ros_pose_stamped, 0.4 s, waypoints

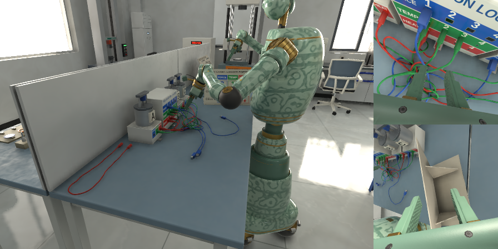R 353 -458 314, 35 55 -75, 26 -83 -49, 50. L 481 225 124, 45 8 -89, 18 -98 0, 30. Base. Camera 148 1287 499, 27 -87 -40, -95 -30 1
right_pose: {position: {x: 0.3527, y: -0.4585, z: 0.3136}, orientation: {x: -0.933, y: -0.074, z: -0.211, w: 0.280}}
right_gripper: {position: 0.0502}
left_pose: {position: {x: 0.4810, y: 0.2247, z: 0.1244}, orientation: {x: -0.968, y: -0.090, z: -0.233, w: 0.020}}
left_gripper: {position: 0.0305}
base: {forward: 0.0000, left: 0.0000, turn_left: 0.000}

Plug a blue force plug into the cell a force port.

right_pose: {position: {x: 0.3528, y: -0.4584, z: 0.3136}, orientation: {x: -0.934, y: -0.074, z: -0.211, w: 0.280}}
left_pose: {position: {x: 0.3843, y: 0.2929, z: 0.1135}, orientation: {x: -0.928, y: -0.298, z: -0.215, w: 0.067}}
